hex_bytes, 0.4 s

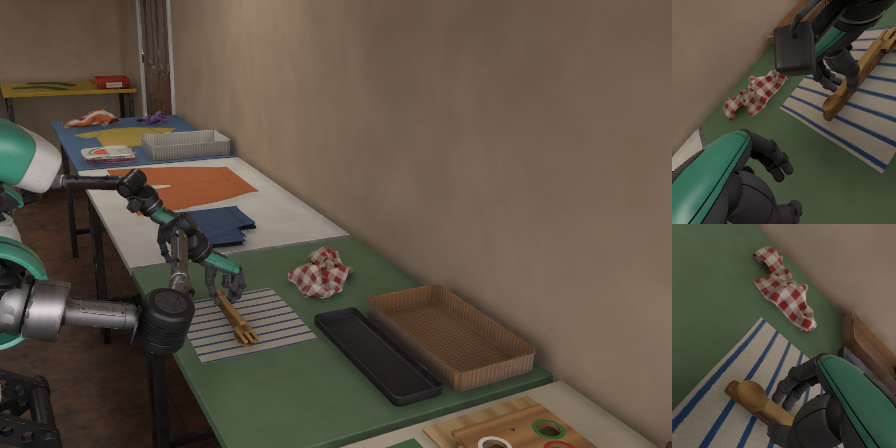R -248 727 1490, 3 100 -5, 88 0 47, 18, tips 14 29 125, 24 61 125, 6 62 125, -11 43 56, -22 42 51. L -391 681 1625, -1 100 0, -99 -1 -12, 28, tips 15 -25 124, 23 -69 125, 6 -68 126, -10 -40 66, -22 -39 60. Base. Camera 768, 1 33 94, 100 -3 0

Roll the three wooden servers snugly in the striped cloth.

800800800800800800B5D80B7DC8008008407FF8008388008047E38448077E484E800800800800800800B44800800800800800800800800800800800800800800800800800800
